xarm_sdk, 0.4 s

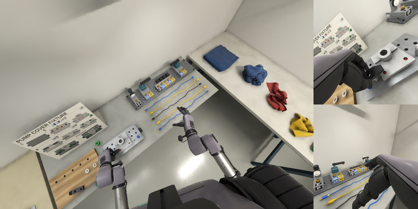R 342 -197 1090, 57 32 -75, 75 -57 33, 96, tips 15 -12 123, 26 105 124, 5 106 125, -16 106 122, -40 102 103. L 249 299 948, 0 0 -100, -94 -34 0, 22, tips 15 -27 124, 22 -65 125, 5 -65 125, -12 -42 56, -28 -40 51. Base. Camera 213 -17 1765, 35 -11 -93, -30 -95 0
right.set_servo_cartesian([341.7, -196.6, 1090.4, 156.5, -34.7, 66.6])
right.set_gripper_position(850)
right.move_thumb(15.0, -12.1, 123.1)
right.move_index(25.9, 105.4, 124.4)
right.move_middle(5.0, 106.3, 125.3)
right.move_ring(-16.1, 106.2, 121.7)
right.move_little(-39.7, 102.0, 103.2)
left.set_servo_cartesian([248.7, 299.5, 947.9, 179.8, 0.1, -70.1])
left.set_gripper_position(198)
left.move_thumb(15.0, -27.4, 124.0)
left.move_index(22.1, -64.8, 125.3)
left.move_middle(5.0, -64.8, 125.0)
left.move_ring(-11.7, -42.2, 55.7)
left.move_little(-27.6, -39.6, 51.0)
base.move(0.0, 0.0, 0.0)

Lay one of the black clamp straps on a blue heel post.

right.set_servo_cartesian([341.6, -196.5, 1090.4, 156.5, -34.7, 66.6])
left.set_servo_cartesian([247.7, 299.5, 938.0, 179.8, 0.2, -70.1])
left.set_gripper_position(68)
left.move_thumb(18.9, -51.4, 116.0)
left.move_index(21.1, -52.0, 121.1)
left.move_middle(5.0, -53.4, 120.4)
left.move_ring(-11.7, -43.0, 55.8)
left.move_little(-27.6, -40.4, 51.0)
base.move(0.0, -0.2, 0.0)
